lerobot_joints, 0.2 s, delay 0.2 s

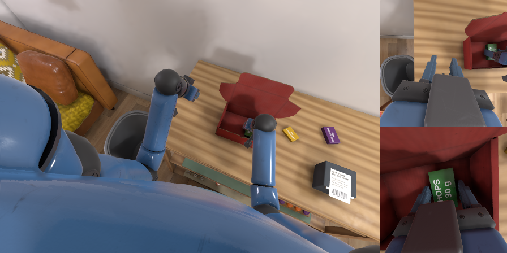R joints -12 6 97 -6 -81 15, 549 -141 22, 39 -3 -92, -7 -100 0, 67. L joints -4 5 132 6 -103 -8, 515 161 219, 56 -14 -82, -26 -97 0, 34. Torso joints 646. Base. Camera 90 21 792, 43 15 -89, 33 -94 0
{"right_j1.pos": -11.9, "right_j2.pos": 5.7, "right_j3.pos": 97.2, "right_j4.pos": -6.2, "right_j5.pos": -80.9, "right_j6.pos": 15.5, "right_grip.pos": 71, "left_j1.pos": -4.1, "left_j2.pos": 5.4, "left_j3.pos": 132.4, "left_j4.pos": 6.1, "left_j5.pos": -103.2, "left_j6.pos": -7.6, "left_grip.pos": 37, "t1.pos": 645.8, "forward.pos": 0.0, "left.pos": 0.0, "turn_left.pos": 0.0}

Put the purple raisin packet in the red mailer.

{"right_j1.pos": -11.9, "right_j2.pos": 5.9, "right_j3.pos": 99.5, "right_j4.pos": -6.1, "right_j5.pos": -83.3, "right_j6.pos": 15.2, "right_grip.pos": 71, "left_j1.pos": -4.1, "left_j2.pos": 5.3, "left_j3.pos": 132.4, "left_j4.pos": 6.1, "left_j5.pos": -103.2, "left_j6.pos": -7.6, "left_grip.pos": 37, "t1.pos": 645.8, "forward.pos": 0.0, "left.pos": -0.1, "turn_left.pos": 0.0}
